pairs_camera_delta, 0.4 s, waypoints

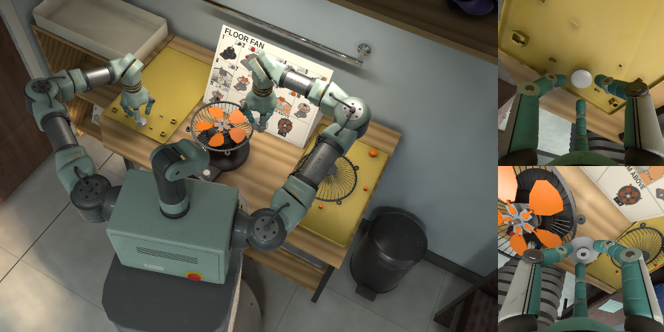R 32 -141 1515, -5 55 84, 94 32 -15, 36, tips 0 -23 146, 27 14 147, -23 11 147. L -390 -178 1688, -5 55 84, 77 -51 38, 47, tips 0 32 146, 27 -16 146, -27 -16 147. Base. Camera 2167, 5 -54 -84

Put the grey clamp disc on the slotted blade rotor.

R: position x=-104 y=-9 z=-12 rotation rx=+0.0 ry=-0.2 rz=+0.1 grip=-15 thumb thumb_x=+0 thumb_y=+8 thumb_z=-4 index index_x=-14 index_y=-8 index_z=-6 middle middle_x=+14 middle_y=-6 middle_z=-6 | L: position x=-1 y=+0 z=+0 grip=+1 thumb thumb_x=+0 thumb_y=+0 thumb_z=+0 index index_x=+0 index_y=+0 index_z=+0 middle middle_x=+0 middle_y=+0 middle_z=+0 | base forward=+0 left=+0 turn_left=+0.0
